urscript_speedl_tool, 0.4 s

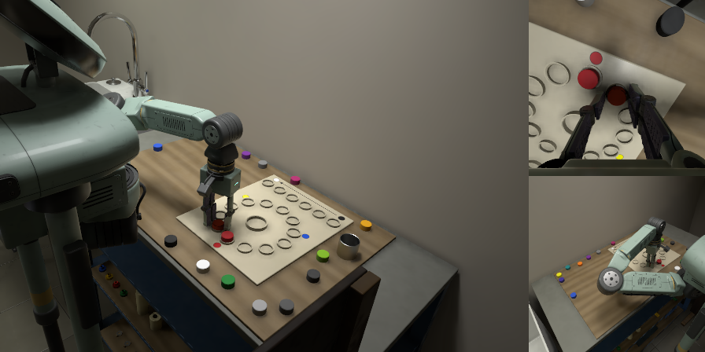R -59 634 839, 0 100 0, -90 0 43, 38. Base. Camera 678, 5 51 86, 100 -9 0

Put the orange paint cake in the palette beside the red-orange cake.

speedl(in_tool([-0.004, 0.002, -0.046, 0.00, 0.00, 0.00]), a=5)
rq_move(174)
set_base([0.000, 0.000, 0.000])
